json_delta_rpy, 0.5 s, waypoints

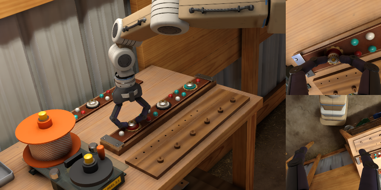R 284 16 303, 0 0 -100, 0 100 0, 126, tips 0 -74 146, 0 74 147. L 367 606 37, 0 0 -100, 8 -100 0, 24, tips 0 21 129, 0 -20 130. Base. Camera -618 887 717, 83 -28 -49, -37 -92 -11

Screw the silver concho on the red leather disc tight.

{"right": {"position": {"x": 0.1, "y": 0.1, "z": 0.0}}, "left": {"position": {"x": 0.3, "y": -0.3, "z": -1.1}, "rotation": {"roll": -0.1, "pitch": 0.1, "yaw": 0.2}, "grip": 0.26, "thumb": {"thumb_x": 0.0, "thumb_y": 5.0, "thumb_z": 0.0}, "index": {"index_x": 0.0, "index_y": -5.2, "index_z": 0.1}}}
